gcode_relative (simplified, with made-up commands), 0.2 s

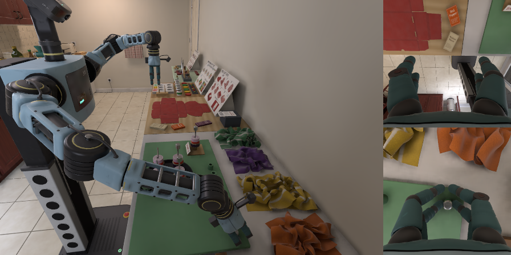R 664 -466 897, 50 6 -86, 12 -99 0, 5, tips 19 -11 129, 19 10 129, -19 17 131, -19 -15 131. L 402 304 1170, 0 0 -100, 0 -100 0, 112, tips 19 66 131, 19 -66 131, -19 -66 131, -19 66 131. Base. Camera 455 -787 1444, 13 87 -48, 99 -14 2

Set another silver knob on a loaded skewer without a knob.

T1 G91 G1 X-3.1 Y3.0 Z13.1 A0.0 B0.1 C0.2 S0.0
T1 M100 (thumb) 0.0 -3.2 1.1
T1 M100 (index) 0.0 4.7 2.0
T1 M100 (middle) 0.0 4.0 1.7
T1 M100 (ring) 0.0 -5.6 2.0
